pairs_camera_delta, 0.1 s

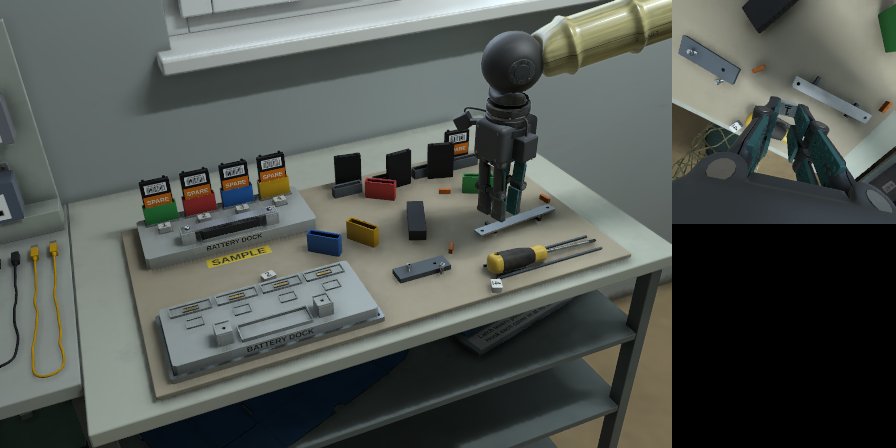R 260 -34 1083, 5 84 54, 80 -35 48, 21. Base. Camera 667, -5 -84 -54

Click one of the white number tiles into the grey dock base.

position x=-52 y=+3 z=-21 rotation rx=-0.8 ry=-14.5 rz=-9.8 grip=-21 | base forward=+0 left=+0 turn_left=+0.0
